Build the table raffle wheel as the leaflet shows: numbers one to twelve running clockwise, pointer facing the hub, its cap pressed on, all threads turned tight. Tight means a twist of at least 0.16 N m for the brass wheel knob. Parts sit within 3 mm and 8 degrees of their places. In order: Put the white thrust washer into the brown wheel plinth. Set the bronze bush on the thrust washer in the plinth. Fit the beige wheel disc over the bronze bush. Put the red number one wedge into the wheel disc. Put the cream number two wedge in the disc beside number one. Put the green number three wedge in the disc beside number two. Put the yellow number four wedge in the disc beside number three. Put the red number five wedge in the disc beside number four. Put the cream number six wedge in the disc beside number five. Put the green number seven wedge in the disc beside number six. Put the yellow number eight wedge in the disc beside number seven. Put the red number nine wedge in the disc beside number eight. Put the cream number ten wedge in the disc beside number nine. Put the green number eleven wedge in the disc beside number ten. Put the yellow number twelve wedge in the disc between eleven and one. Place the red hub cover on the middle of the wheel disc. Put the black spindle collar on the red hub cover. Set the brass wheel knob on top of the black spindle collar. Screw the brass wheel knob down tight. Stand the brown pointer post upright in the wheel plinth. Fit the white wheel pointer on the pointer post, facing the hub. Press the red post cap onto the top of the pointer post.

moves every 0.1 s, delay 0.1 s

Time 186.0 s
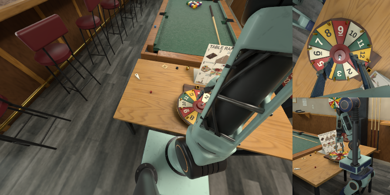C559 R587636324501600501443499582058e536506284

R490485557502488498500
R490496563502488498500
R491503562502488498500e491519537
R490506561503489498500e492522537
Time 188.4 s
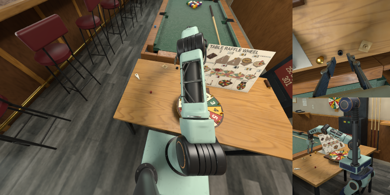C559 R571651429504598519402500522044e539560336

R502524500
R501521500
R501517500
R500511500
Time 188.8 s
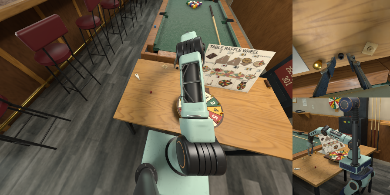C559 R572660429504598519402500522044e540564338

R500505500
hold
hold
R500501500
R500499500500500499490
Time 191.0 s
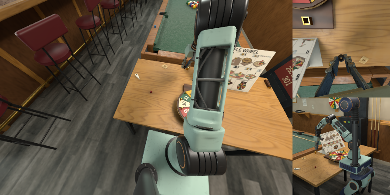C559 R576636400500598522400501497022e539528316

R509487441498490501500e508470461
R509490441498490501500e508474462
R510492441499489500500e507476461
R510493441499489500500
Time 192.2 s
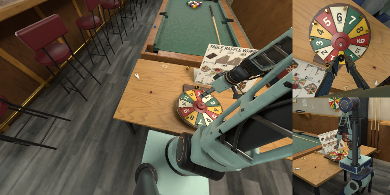C559 R586629328491598518413501451022e545503269

R502505496499497500500
R501502500
hold
hold
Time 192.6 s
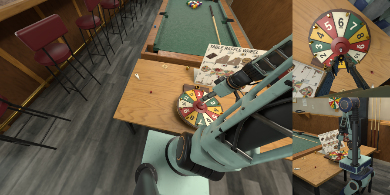C559 R586631325490598517416500446022e546503270

hold
R502501494
R504503489
R504504488
R503504491
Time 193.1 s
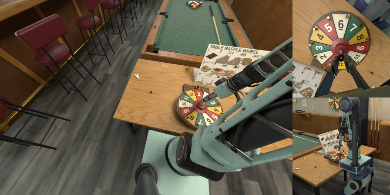C559 R587632322490598517416500446022e546503269

R502506495
R501510498
R500511500
R500509500
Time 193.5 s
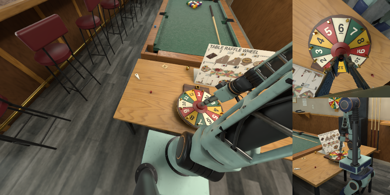C559 R588635320490598517416500446022e548503270

R500508500
R500508500
R500508500
R500507500
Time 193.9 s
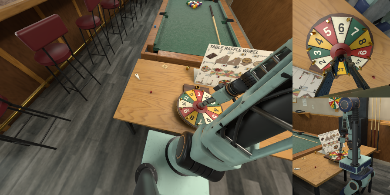C559 R588638320490598517415500447022e549504273

R500505500
R500504500
R500503500
hold
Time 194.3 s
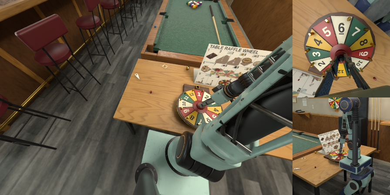C559 R588641320490598517416500446022e550505275

hold
R500500500500500500517
hold
hold
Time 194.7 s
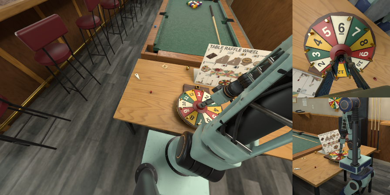C559 R588641320490598517416500446023e550505276

hold
hold
hold
R499491506500503500500
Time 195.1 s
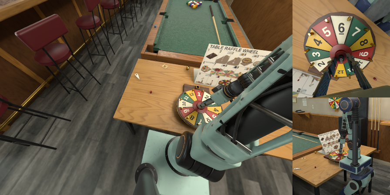C559 R588641320490598517416500446040e550505276

R497484515500506500512
R493486532500509500500
R490493548500512500500
R490498559500513500500e492509531
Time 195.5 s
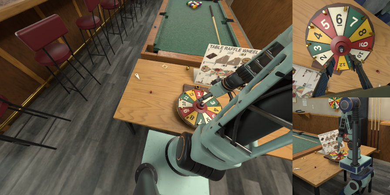C559 R586636330492598518410500456052e548504275

R491499562500513500500
R493500563501512500500
R495501564501511500500
R498503565501511500500
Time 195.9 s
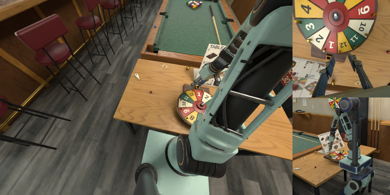C559 R583636357495598518403500474052e545510290

R501504564501511500500
R505504562502511500500
R508505562502511500500e497533540
R510507562501512500500
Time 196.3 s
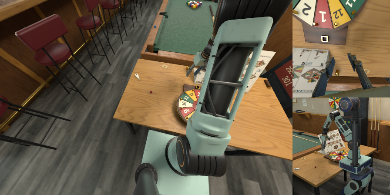C559 R584637385498598519400500490052e543521308

R512508563501512500500
R515510560502512499500
R517513556502511499500
R516515546502511500500
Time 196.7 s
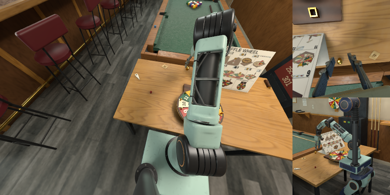C559 R589641412502598519400500509052e545541326

R514517533502510500500
R509515519502507500500
R505513508501504500500
R503507503
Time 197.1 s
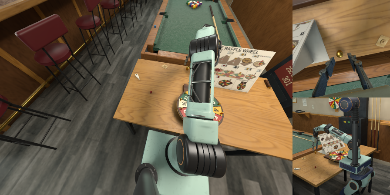C559 R593648424504598519402500521052e551560335

hold
R501500500
hold
hold
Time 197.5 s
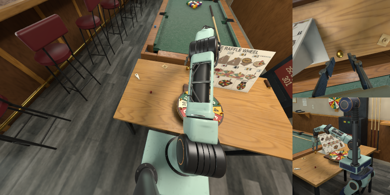C559 R594649425504598519402500522052e552562335

R502507500
R504515500
R504520500
R502519499
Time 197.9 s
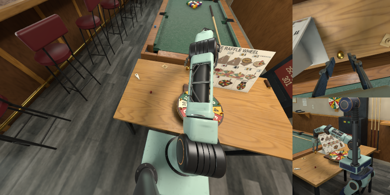C559 R595654425504598519402500522052e553564336

R501514500
R500510500
hold
hold
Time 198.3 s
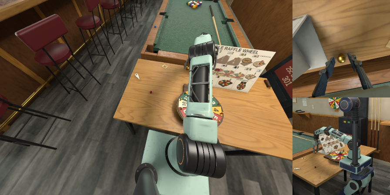C559 R595659425504598519402500522052e553567336

hold
R500500500501500500466
hold
hold
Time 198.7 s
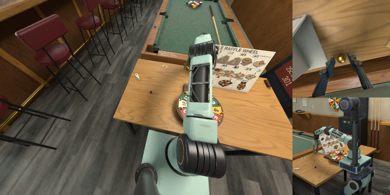C559 R595659425504598520402500522047e553566336

hold
hold
hold
hold
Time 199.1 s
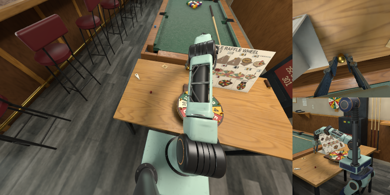C559 R595659425504598520402500522031e553566336

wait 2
R499489499499499500500
R498476496499497500500
R494464488500493500500e490468490
R489460476500489500500e484453483
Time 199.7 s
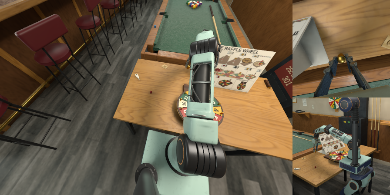C559 R594652423503598520402500518031e553563335

R485462465500487500500
R483467456499486500500
R483472449499485500500
R485477447499486500500
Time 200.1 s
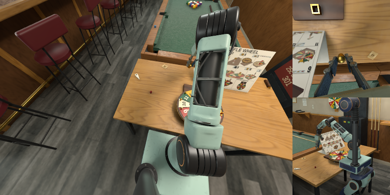C559 R587637407500598521400500498031e546539325

R488481444499486500500
R490484442498485500500
R494487442498485501500e499470461
R497489443498486501500
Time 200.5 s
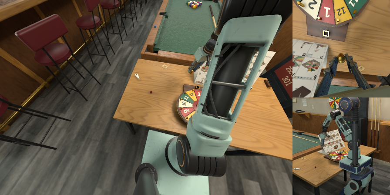C559 R582629382496598521403501476031e543519306

R499491441498486500500
R502492441499486500500
R505494439499485500500
R506495441499485500500
